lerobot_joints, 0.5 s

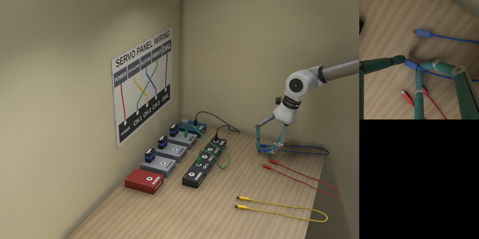R joints 39 121 -57 96 -57 46 -18, 427 -651 781, 26 -4 -96, -96 12 -26, 21, tips 0 -36 199, 6 3 200, -6 4 199. Torso joints 169. Base. Camera 459 718 1587, 19 -87 -46, -98 -22 1
{"j1.pos": 39.3, "j2.pos": 120.7, "j3.pos": -57.5, "j4.pos": 96.2, "j5.pos": -57.0, "j6.pos": 46.4, "j7.pos": -18.1, "grip.pos": 12, "thumb_x.pos": 0.0, "thumb_y.pos": -36.1, "thumb_z.pos": 199.0, "index_x.pos": 6.0, "index_y.pos": 3.3, "index_z.pos": 199.8, "middle_x.pos": -6.1, "middle_y.pos": 3.7, "middle_z.pos": 199.4, "t1.pos": 169.1, "forward.pos": 0.0, "left.pos": 0.0, "turn_left.pos": 0.0}

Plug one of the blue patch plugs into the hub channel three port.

{"j1.pos": 67.3, "j2.pos": 125.9, "j3.pos": -87.1, "j4.pos": 108.0, "j5.pos": -52.6, "j6.pos": 21.0, "j7.pos": -33.6, "grip.pos": 11, "thumb_x.pos": 0.0, "thumb_y.pos": -36.5, "thumb_z.pos": 198.6, "index_x.pos": 4.4, "index_y.pos": 3.2, "index_z.pos": 199.7, "middle_x.pos": -5.6, "middle_y.pos": 3.9, "middle_z.pos": 199.5, "t1.pos": 169.1, "forward.pos": 0.0, "left.pos": 0.0, "turn_left.pos": 0.0}
